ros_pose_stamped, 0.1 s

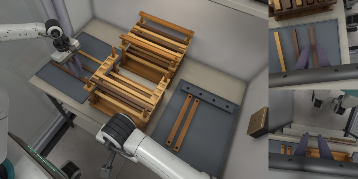R 301 -131 187, 0 0 -100, -13 99 0, 31. L 500 303 71, 2 -21 -98, -100 -8 0, 24. Base. Camera 205 -225 846, 43 27 -86, 59 -81 4
right_pose: {position: {x: 0.3006, y: -0.1308, z: 0.1868}, orientation: {x: -0.068, y: 0.998, z: 0.001, w: 0.002}}
right_gripper: {position: 0.0308}
left_pose: {position: {x: 0.4996, y: 0.3034, z: 0.0709}, orientation: {x: 0.732, y: -0.673, z: 0.078, w: 0.072}}
left_gripper: {position: 0.0238}
base: {forward: 0.0000, left: 0.0000, turn_left: 0.000}

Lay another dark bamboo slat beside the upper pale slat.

right_pose: {position: {x: 0.3006, y: -0.1310, z: 0.1866}, orientation: {x: -0.068, y: 0.998, z: 0.001, w: 0.002}}
left_pose: {position: {x: 0.4990, y: 0.3068, z: 0.0573}, orientation: {x: 0.732, y: -0.673, z: 0.078, w: 0.071}}
